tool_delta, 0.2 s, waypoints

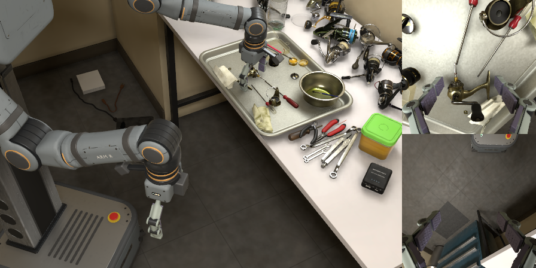R -80 871 590, 0 100 0, 31 0 95, 106. L 161 1022 1212, 5 100 6, -59 8 -80, 98. Camera 1037, -1 73 69, 100 1 0

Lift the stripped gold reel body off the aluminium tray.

R499500500500500500501 L501500500500500500475
